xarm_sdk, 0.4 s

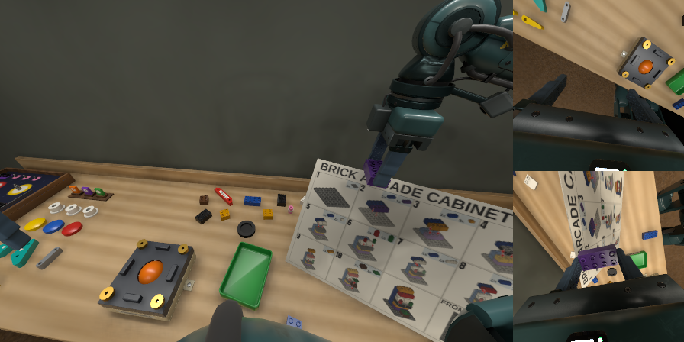R 354 -280 1157, 1 -1 -100, -89 46 -1, 62. L 321 399 1102, 1 -1 -100, 0 -100 1, 110. Base. Camera 116 -12 1352, 80 -11 -59, -14 -99 0
right.set_servo_cartesian([353.9, -280.4, 1157.2, -179.3, -0.1, -117.6])
right.set_gripper_position(482)
left.set_servo_cartesian([321.0, 398.6, 1102.0, 179.4, -0.5, 0.1])
left.set_gripper_position(850)
base.move(0.0, 0.0, 0.0)

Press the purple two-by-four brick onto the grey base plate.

right.set_servo_cartesian([357.5, -377.9, 1182.3, -179.3, -0.4, -113.4])
right.set_gripper_position(402)
left.set_servo_cartesian([320.7, 398.7, 1101.8, 179.4, -0.6, 0.1])
base.move(-0.1, 0.0, 0.0)
